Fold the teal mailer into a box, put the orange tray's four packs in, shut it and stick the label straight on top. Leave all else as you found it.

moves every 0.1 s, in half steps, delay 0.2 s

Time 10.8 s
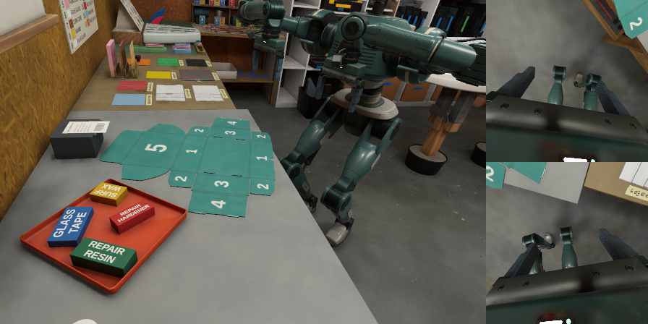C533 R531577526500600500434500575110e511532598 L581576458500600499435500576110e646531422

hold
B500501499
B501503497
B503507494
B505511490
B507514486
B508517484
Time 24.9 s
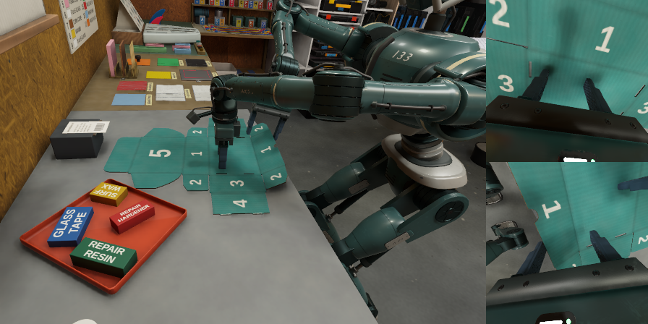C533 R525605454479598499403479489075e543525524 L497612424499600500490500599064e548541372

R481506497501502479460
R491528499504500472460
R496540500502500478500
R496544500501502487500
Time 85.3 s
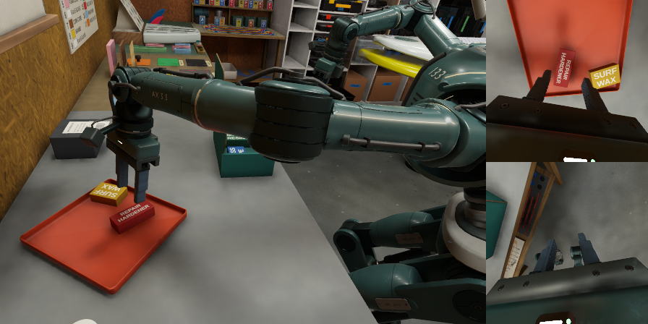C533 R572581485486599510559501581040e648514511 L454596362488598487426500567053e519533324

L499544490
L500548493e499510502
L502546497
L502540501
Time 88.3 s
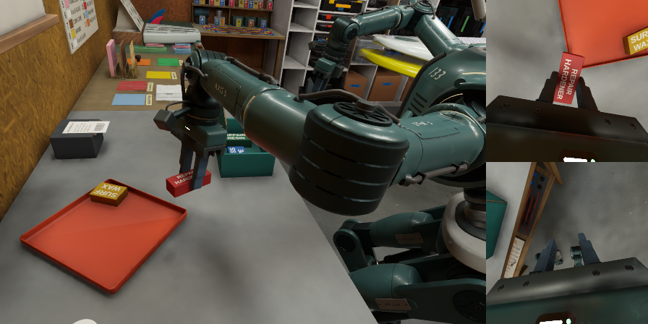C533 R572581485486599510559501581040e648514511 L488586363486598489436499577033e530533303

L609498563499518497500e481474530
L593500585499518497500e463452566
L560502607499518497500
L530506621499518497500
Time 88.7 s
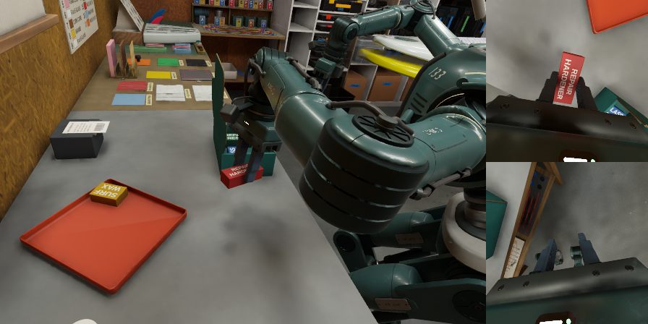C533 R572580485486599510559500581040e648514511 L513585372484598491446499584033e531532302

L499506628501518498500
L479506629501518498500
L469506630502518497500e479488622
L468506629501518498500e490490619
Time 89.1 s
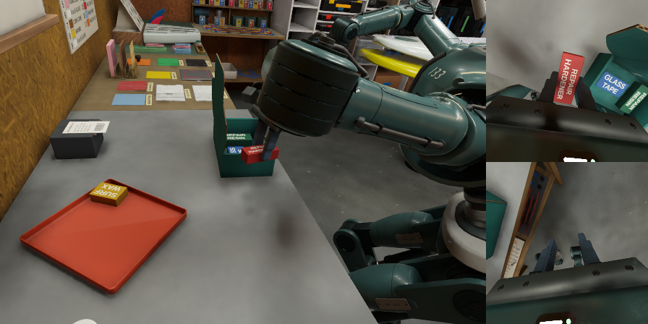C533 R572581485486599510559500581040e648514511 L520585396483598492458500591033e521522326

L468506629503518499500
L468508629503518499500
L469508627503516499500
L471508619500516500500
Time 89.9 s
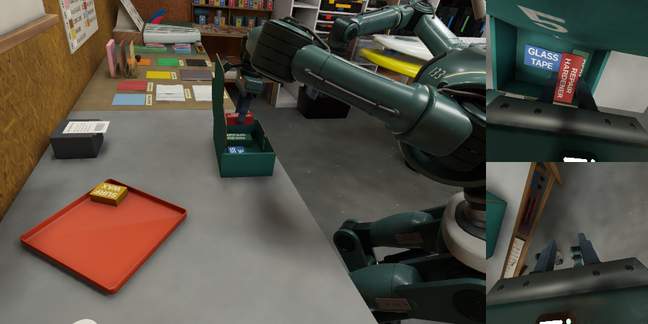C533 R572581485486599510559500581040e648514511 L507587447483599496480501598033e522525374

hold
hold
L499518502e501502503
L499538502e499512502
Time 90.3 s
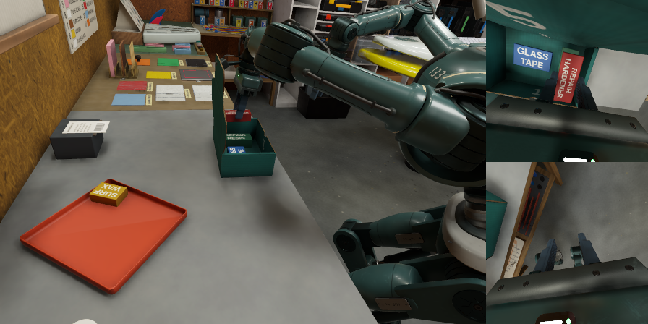C533 R572581485486599510559500581040e648514511 L506587451483598497482500598033e523526378

L500552500e497522505
L500556500e497526505
L499546502
L497532501
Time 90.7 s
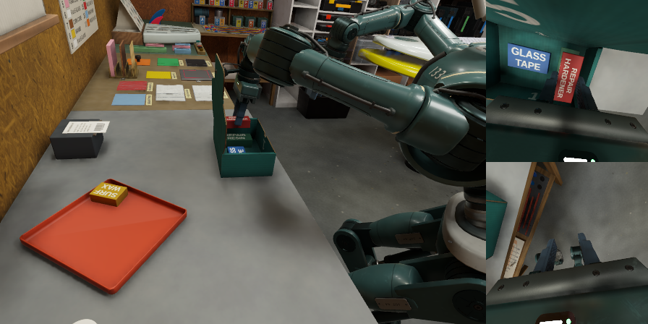C533 R572581485486599510559501581040e648514511 L506594451483598497482500598033e523529379

L498524499
L501520498
L501516498
hold
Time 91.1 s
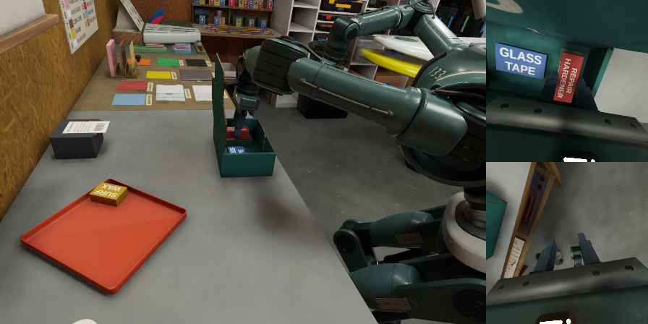C533 R572581485486599510559501581040e648514511 L505601451482598497482500598033e523533380

hold
L499512497499502497510
L499508497
L498500496500500500500
L499486497
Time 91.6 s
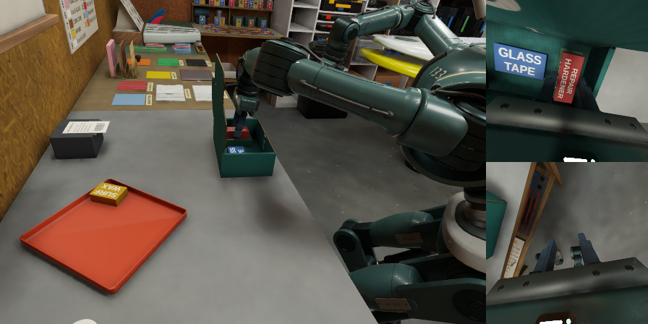C533 R572581485486599510559501581040e648514511 L505603451483599497483500599041e522533380

L501486498
L503484499500502500500
L509464501
L515440498500504500500
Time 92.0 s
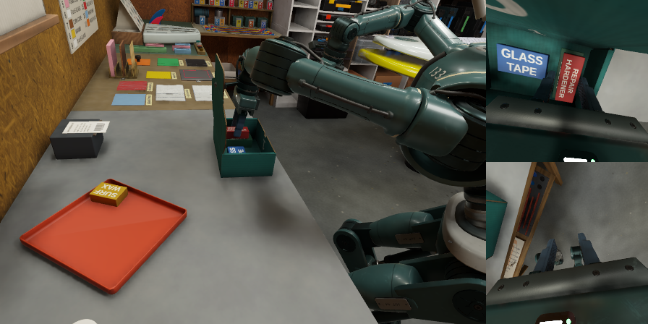C533 R572581485486599510559501581040e648514511 L505601451483598497483500598043e522533379

L524430470499506502500e497452465
L529436436499508502500e489448431
L529460402499508502500e482460401
L528484382500508500500
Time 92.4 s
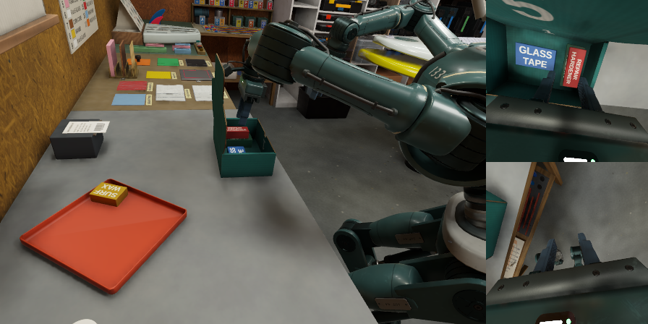C533 R572581485486599510559501581040e648514511 L510588446482598498486500599043e522526375

L527498372500508500500
L526500370500508500500
L526498370499506502500
L526498370499506502500e519510370
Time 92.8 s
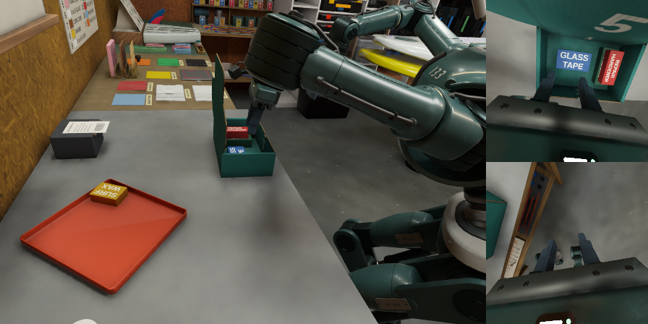C533 R572581485486599510559501581040e648514511 L516585421481598500493499600043e518521351

L523500370497508501500e530520367
L515500372498508499500e542536363
L490500375498508499500
L457500382499508502500
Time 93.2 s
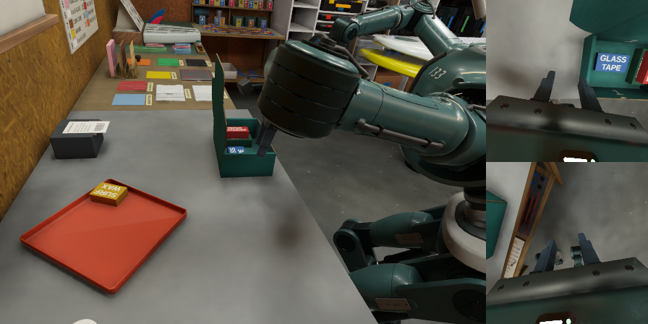C533 R572581485486599510559501581040e648514511 L521585393479598501498499600043e522523322

L425502402499506502500
L398502426497506501517
L380504461497508501500
L372506492499508502500
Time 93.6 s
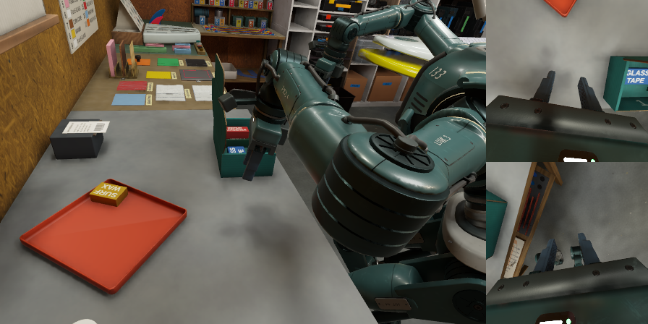C533 R572581485486599510559501581040e648514511 L510584371479598503504498600043e535536297

L369504512498508503500e463468550
L367504519498508503500
L367502522501508503500
L367506522501508503500
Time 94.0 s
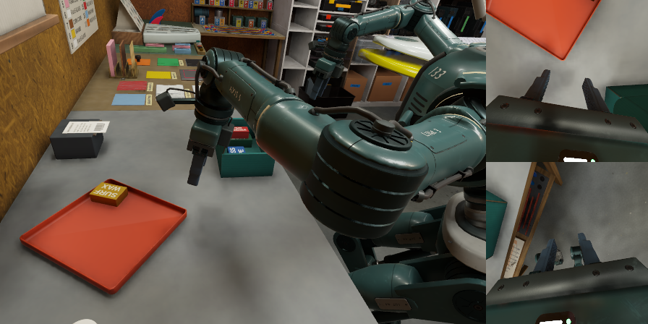C533 R572581485486599510559500581040e648514511 L483585369478598503510499600060e532534300

L367508522501508503500
L372516523499508502500
L390530520498508503500
L407544516500506504500
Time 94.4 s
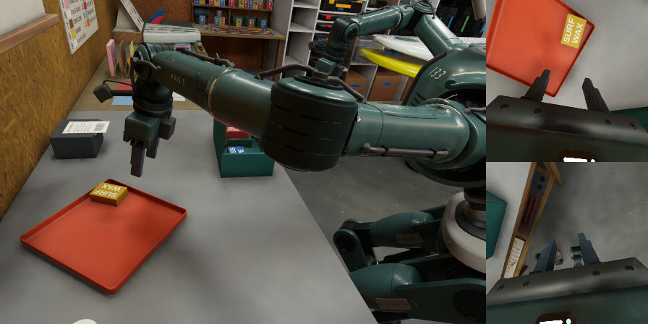C533 R572581485486599510559500581040e648514511 L455586374478597505515499599060e523530317

L420546513501504503500
L439542511501504503500
L460532507
hold
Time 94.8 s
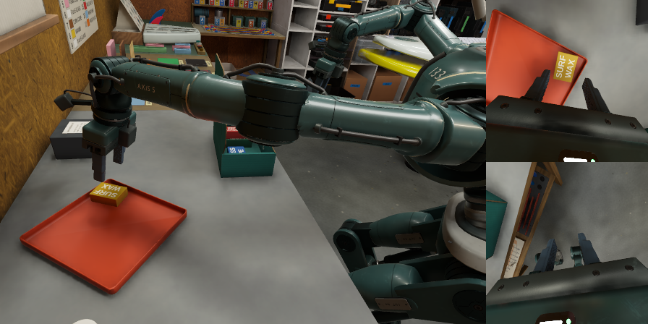C533 R572581485486599510559500581040e648514511 L436593378478597505520499598060e516536338

L494504501
hold
hold
L498520496
L497536493
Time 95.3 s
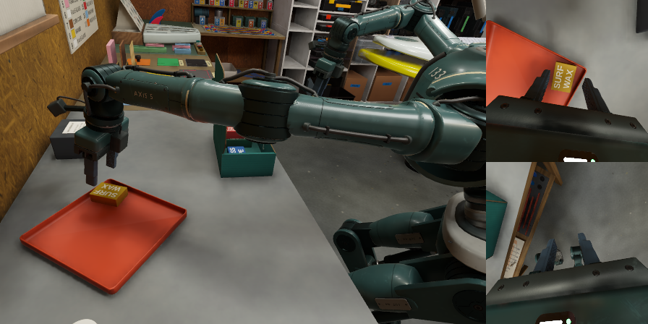C533 R572581485486599510559500581040e648514511 L433596378476597506520499598060e515540347

L498546496498500499500
L499546497
L499544497
L500536500500500500484
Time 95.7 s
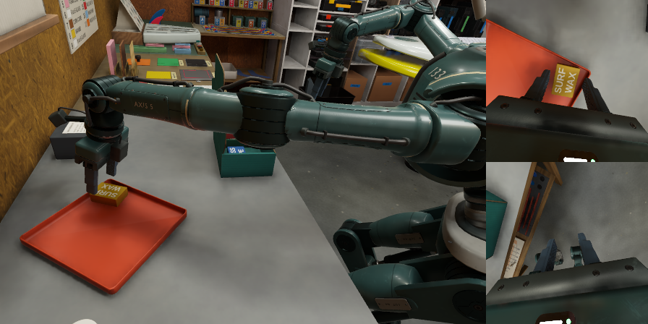C533 R572581485486599510559500581040e648514511 L432603377477597505520500598060e515543348

L501520503e501504506
L501506506
hold
hold
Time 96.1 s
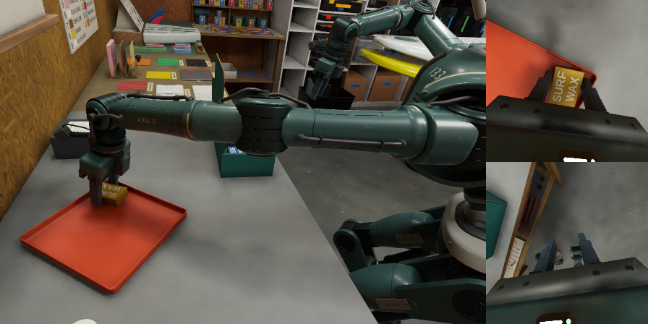C533 R572581485486599510559500581040e648514511 L432610377477597505520500598048e515547350

L500500500
L500500500500500500497
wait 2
L504478500
L510454499
L517430496
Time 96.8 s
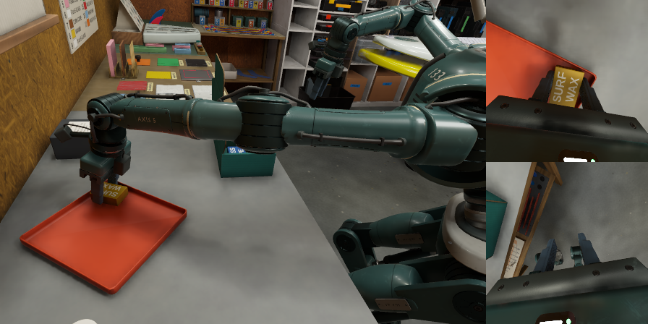C533 R572581485486599510559501581040e648515511 L432610378477597505520500598046e515547350

L528422494
L550432492499498502500
L570448487499496502500e521452407
L588460485500492500500
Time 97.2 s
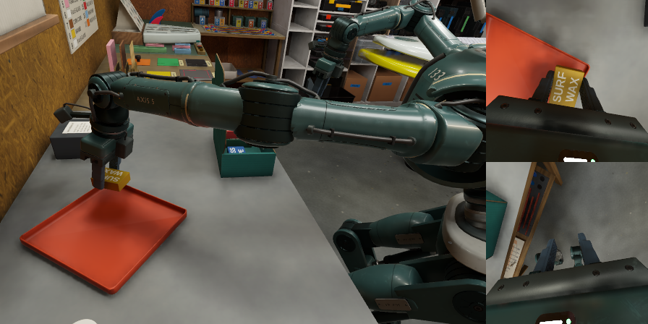C533 R572581485486599510559501581040e648515511 L436597377477597505520500598046e516538341

L606468482501490498500
L620480479501490498500
L625488478500492500500
L625492478500492500500
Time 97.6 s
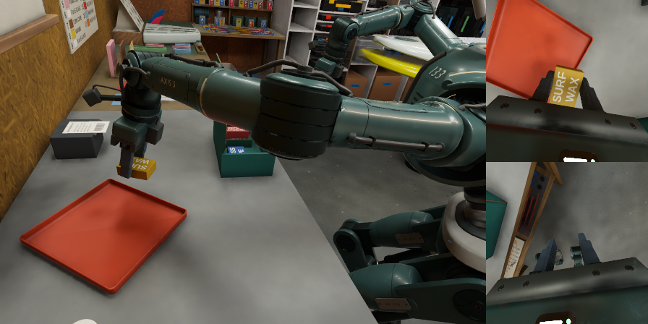C533 R572581485486599510559501581040e648514511 L455588374475597503515501599046e521531320

L625494478499490497500e542514434
L627494479499490497500
L628494482499490497500
L625496497499490497500
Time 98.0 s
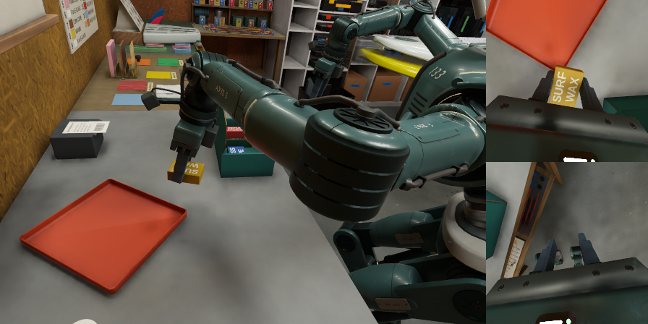C533 R572581485486599510559501581040e648514511 L482586369475597502508500600046e531533302

L620498527499490497500
L605500558499490497500
L583502586498490499500e445442583
L550504608499490497500e436432616
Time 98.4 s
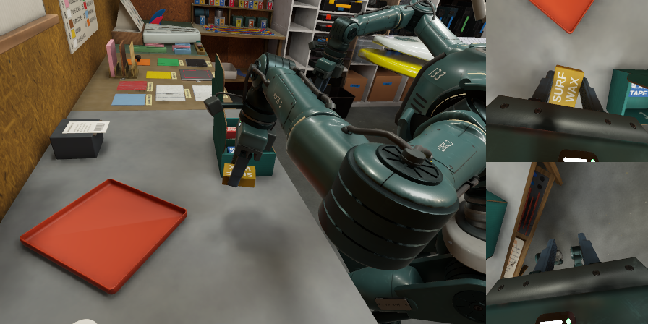C533 R572581485486599510559500581040e648514511 L508585370475597500501500600046e535537296

L507506619501490498500e443442630
L476508623501490498500e456458633
L461508625501490498500
L455508623501490498500
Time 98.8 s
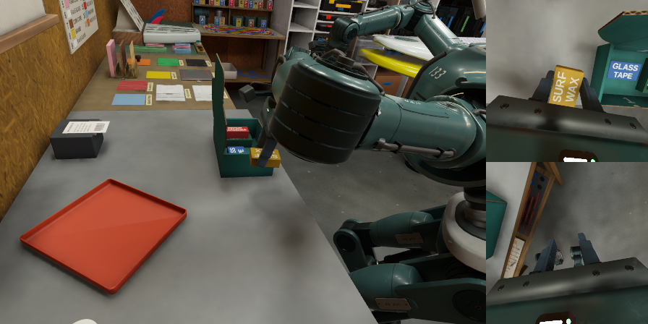C533 R572581485486599510559500581040e648514511 L519586391475597498493501600046e524524318

L453508619501492498500
L459508605500494500500
L471506579500496500500
L482504550503496499500e504500550
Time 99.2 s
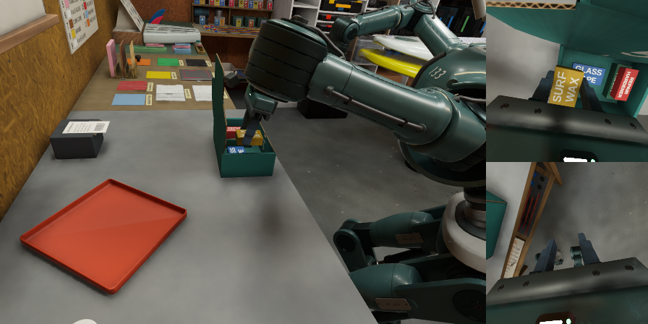C533 R572581485486599510559500581040e648514511 L510587416476597496486501599046e518521345

L490502522503498499500
hold
L501500503
hold
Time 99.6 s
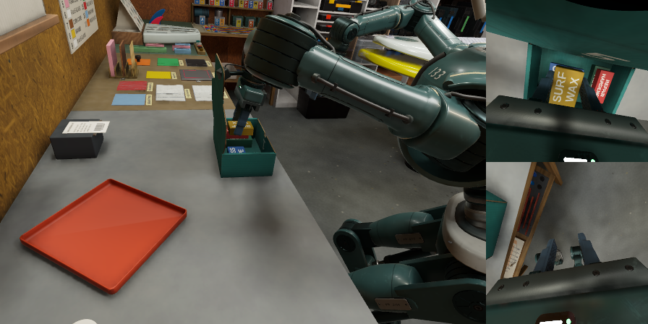C533 R572581485486599510559500581040e648514511 L505588427476597495483500598046e519522356

L502510501
L500530500
L501550498
L504564498
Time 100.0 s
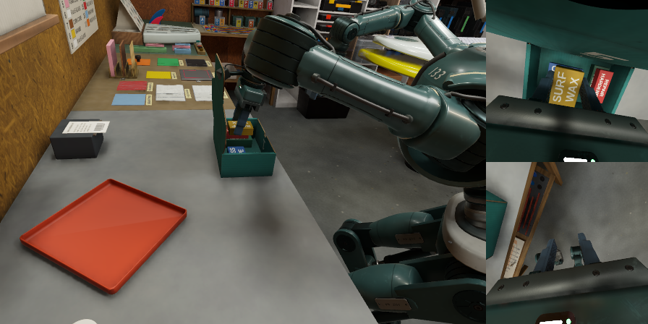C533 R572581485486599510559501581040e648514511 L505588428476597496483500599046e519522356

L506564499500498500500
L504548500
L502530501
L500524500
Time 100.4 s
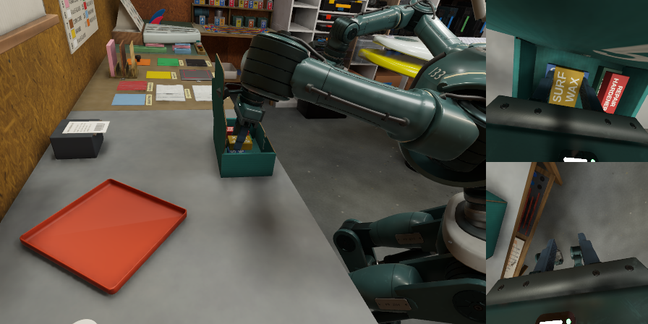C533 R572581485486599510559501581040e648514511 L506601427476597495482500598046e517528358

L500520500
hold
L500502500
hold
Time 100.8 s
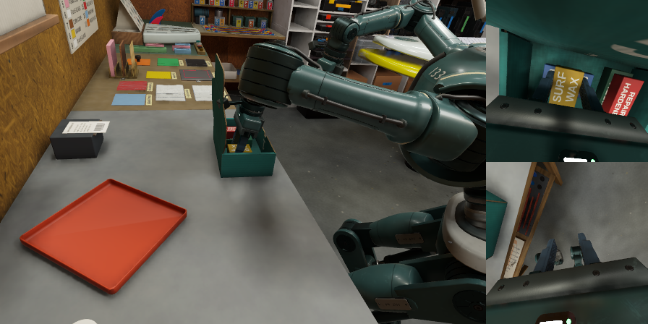C533 R572581485486599510559501581040e648514511 L506607428476597495482500598046e517531359

hold
L499504497500502500516e501496503
L501504498500504500500
L506494499500510500500
L510478499499518497500
L517452504499534497500
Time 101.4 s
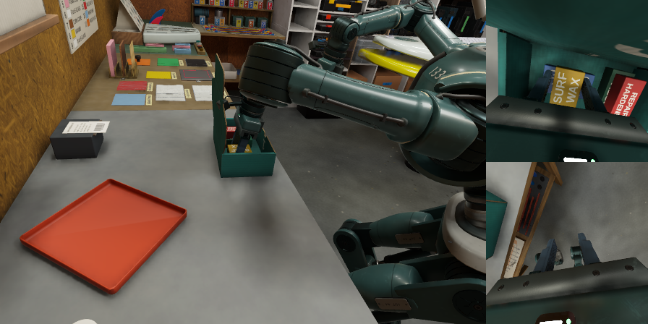C533 R572581485486599510559501581040e648514511 L506607427476597496483500599058e517531359

L525430506500548496500
L531418508499556494500
L533418507499558494500e507466481
L540422516499558494500e509464489
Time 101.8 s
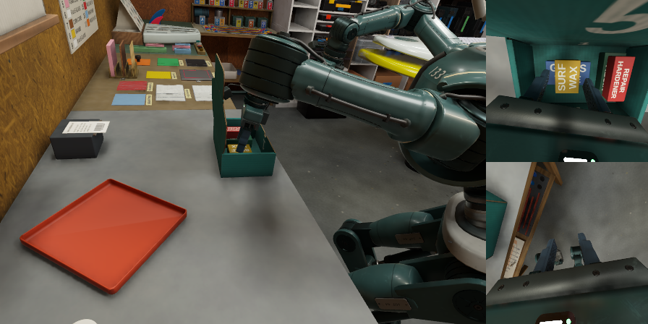C533 R572581485486599510559501581040e648514511 L510598428478597501507500600062e517527355

L544430521499554494500
L539444520498544496500
L529462514499530497500
L515482507499516497500
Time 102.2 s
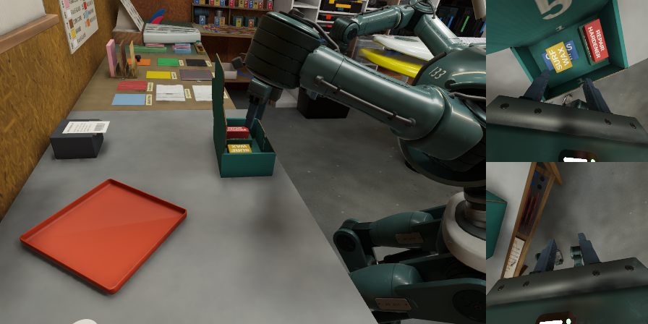C533 R572581485486599510559501581040e648514511 L518581431483598509548501588062e519520352

hold
hold
L500500500
B501498505
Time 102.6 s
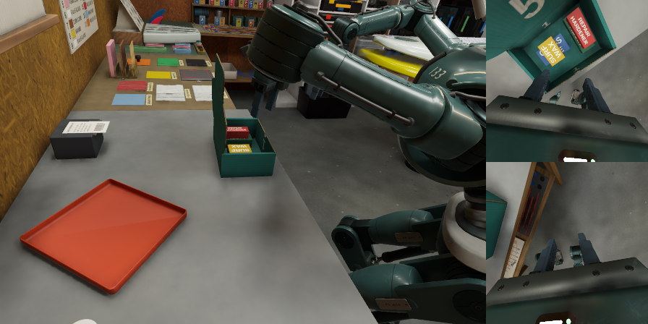C533 R572581485486599510559500581040e648514511 L522576433486599510561500580062e519518353

B501494513
B502490522
B503487531
B505484539
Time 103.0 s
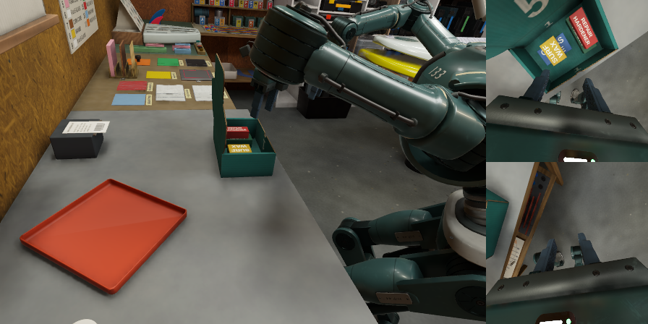C533 R571581485486599509557500582040e646514512 L522576431486599510558500581062e520518352

B506480547
B506477554
B507474561
B508472567
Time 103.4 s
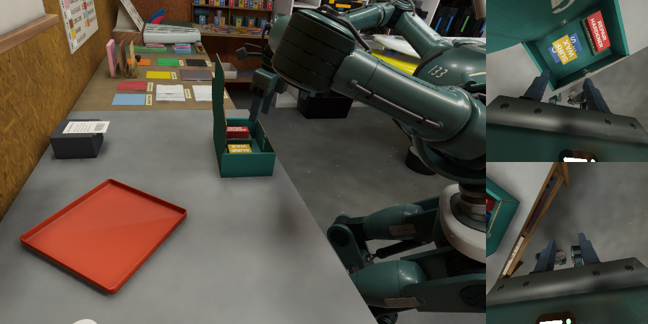C533 R561581483485599508546500589040e634514519 L520576424485599508548500588062e527518346

B509470572
B509469575
B509468578
B510467580
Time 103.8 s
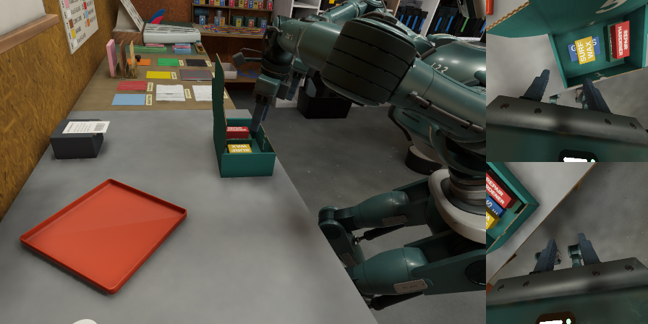C533 R547581478483599504527500596040e612514527 L519576411484599505528500596062e542518337

B510466582
B510466581
B510466580
B510468578
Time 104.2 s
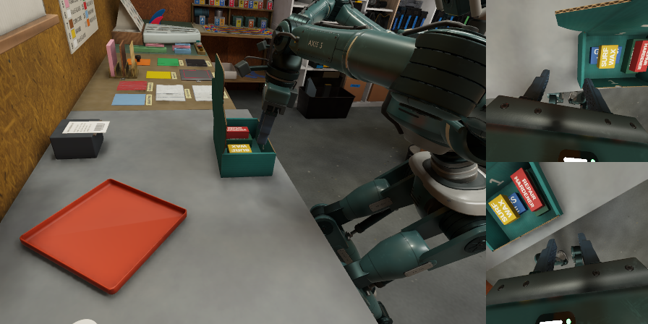C533 R532581468483599500503500600040e583514532 L521576396483599501504500600062e561518330

B510469575
B509470571
B508472566
B507475560
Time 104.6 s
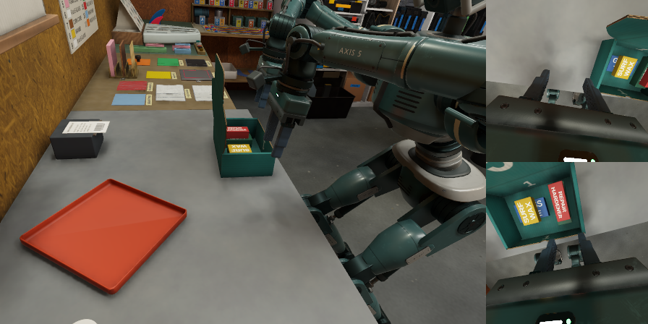C533 R521581455483599496480500598040e555514529 L526576383483599497481500598062e581518328

B506478553
B505481546
B504485537
B503488528
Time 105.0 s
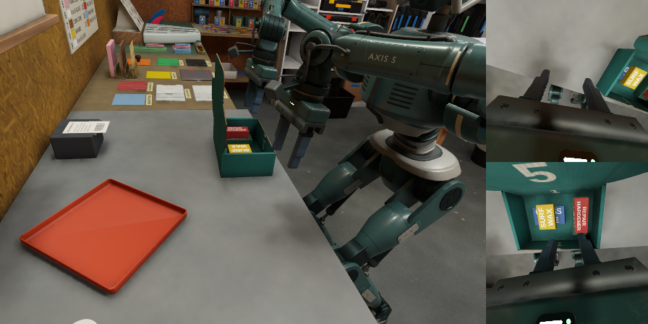C533 R514581444484599493463500593040e534514523 L532576374484599494464500593062e596518329

B502491520
B501495511
hold
hold
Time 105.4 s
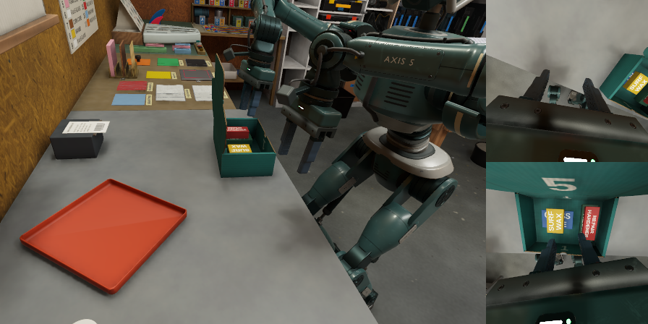C533 R511581439485599492456500590040e524514518 L535576371485599492457500590062e604518331

hold
hold
R497496519496490502500 L488498504500518500482
R491492544491480506500 L476498508500538500500
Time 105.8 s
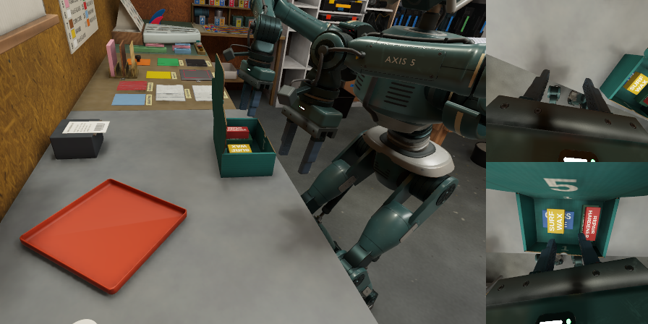C533 R512581439485599492456501590040e523514518 L535576371485599492457500590062e604518331

R485486576485466509500 L461496516500558500500
R480480599479454510500 L452494519502572501500
R477476614477446514500 L448494522502580501500e467514519
R475476617476444515500 L448496522502582501500e464514522
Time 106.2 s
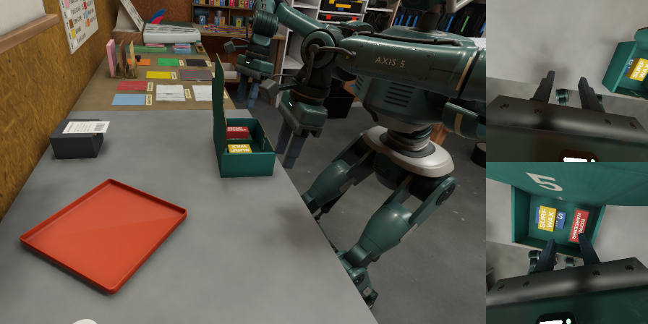C533 R509578451483597481439505579040e527519532 L529575373483599498488500599044e601520332

R476478620477444514500 L447494521502582501500e458516528
R472480618477444514504 L448494519500582500500
R460486596476440515500 L448494519499582502500
R446496570476436515500 L447496521502582501500
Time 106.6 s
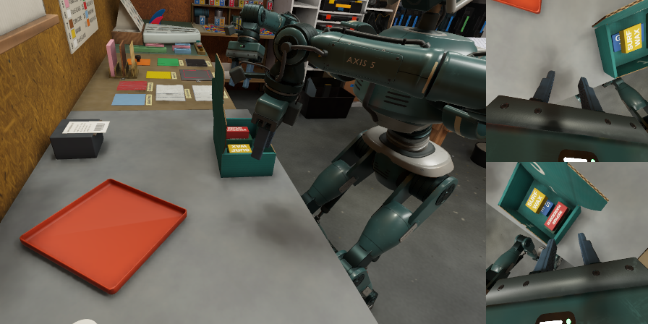C533 R505574476488589457412510546040e548538561 L517573377485599508547499588044e593524337

R424512523476438515500 L447496521502582501500
R410524481477444514500 L449496520502580501500
R422526467482458510500 L460496515501566503500e457502560
R447520471488472507500e445470456 L470498509499546502500
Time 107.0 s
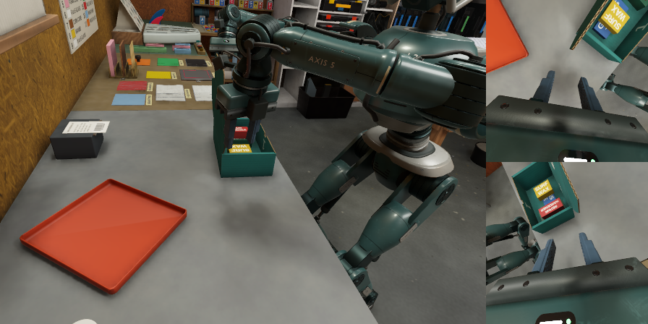C533 R492574487504578438400505500044e553543564 L506572382493598516589499545044e582528348

R475508484494486506500e471480475 L485496505499524502500
hold
hold
hold
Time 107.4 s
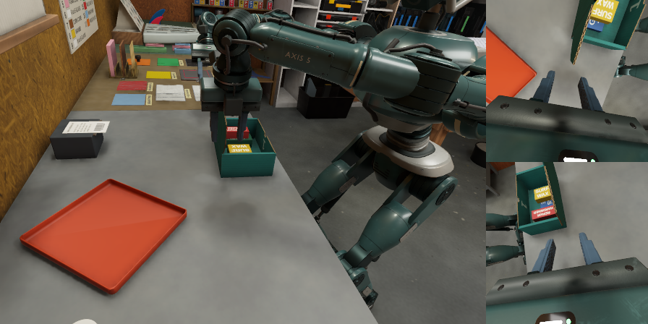C533 R482577482512574433402500482044e541536555 L501572384497598517598500518044e575529359

hold
L498500499
hold
R502498501 L500500500500502500500
hold
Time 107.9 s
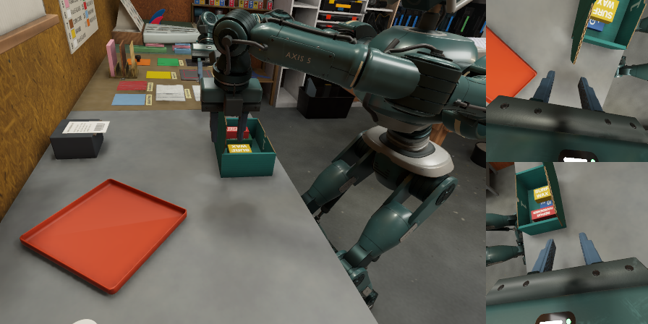C533 R482577482512574433402500482044e541536555 L501572384497598517598500518044e575529359

hold
hold
R509502475 L498500525
R516504449 L496498547
R521504437501498498500 L497498557
